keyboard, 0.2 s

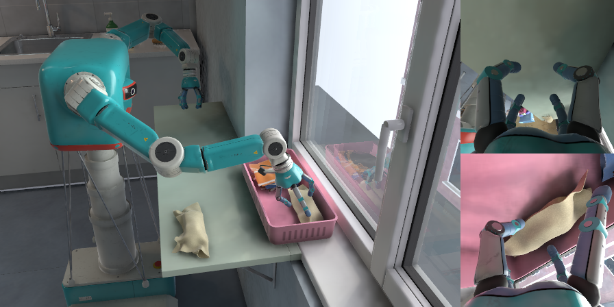R 202 715 1059, 42 91 7, 89 -43 16, 55, tips 0 -35 123, 93 0 112, 0 34 123, -91 0 113. L -174 679 1730, 4 94 -35, 77 19 61, 69, tips 0 41 123, 42 0 123, 0 -41 123, -41 0 123. Base. Camera 768, 0 47 88, 100 1 0

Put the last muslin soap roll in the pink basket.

R> a2 r10 s1 z3 index 0 0 -1
